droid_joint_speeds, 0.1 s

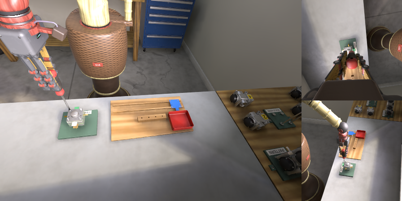R joints 6 12 26 90 -1 52 88, 593 -59 254, -2 -1 -100, -100 5 2, 31. Torso joints 263. Camera 952 172 601, -61 17 -77, 12 98 13

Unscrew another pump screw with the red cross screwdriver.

[0.03, -0.01, 0.01, 0.00, 0.06, 0.00, 2.16, 0.84, 0.000]
